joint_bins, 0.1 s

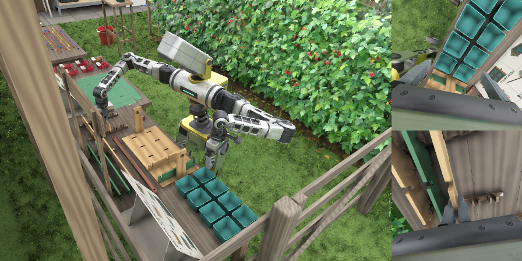R joints 91 88 -109 104 -95 73 -60, 350 -457 68, 0 0 -100, -98 22 0, 7. L joints 107 87 -87 132 104 -104 -38, 290 330 245, 0 0 -100, 100 10 0, 110. Torso joints 465. Base. Camera 1059 843 1105, -61 -50 -61, -66 75 4

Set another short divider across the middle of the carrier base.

133 130 136 135 131 141 136 1 128 128 128 128 128 128 128 255 128 128 128 128
